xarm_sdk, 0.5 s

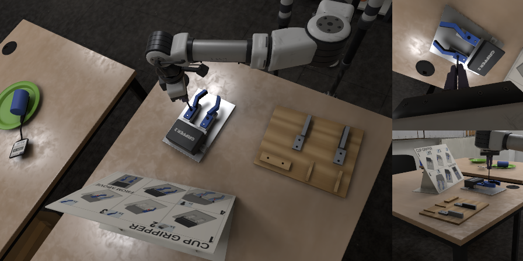R 678 -402 141, 0 0 -100, 92 40 0, 5. Camera 1023 -122 821, -32 -28 -90, -25 94 -21
arm.set_servo_cartesian([678.3, -401.8, 141.2, 179.8, 0.0, 113.3])
arm.set_gripper_position(36)

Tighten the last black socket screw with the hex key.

arm.set_servo_cartesian([678.0, -402.8, 138.2, 179.8, 0.0, 120.7])
arm.set_gripper_position(2)
